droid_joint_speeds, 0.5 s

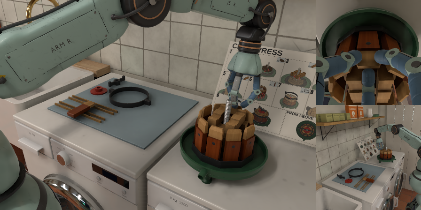R joints 27 56 44 -2 84 95, 563 -308 164, -17 0 -99, -51 -86 9, 21, tips 0 -18 147, 16 9 147, -16 9 146. Torso joints 313. Base. Camera -161 -502 523, 74 49 -46, 55 -83 1

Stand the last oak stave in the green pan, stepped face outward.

[0.00, -0.02, -0.05, 0.00, 0.07, 0.00, 0.86, 0.000, 0.000, 0.000, 0.000, 0.000, 0.000, 0.000, 0.000, 0.000, 0.000, 0.000, 0.000, 0.000]
